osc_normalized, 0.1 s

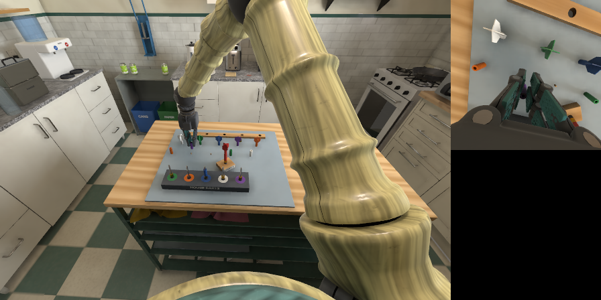R 835 -150 88, 0 0 -100, -42 -91 0, 12. Base. Head -23 41. Camera 128 -32 636, 70 -29 -66, -38 -92 0

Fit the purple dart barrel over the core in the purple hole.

[-0.109, -0.058, 0.091, 0.000, 0.000, 0.000, 0.99, 0.000, 0.000, 0.000, 0.000, 0.000]
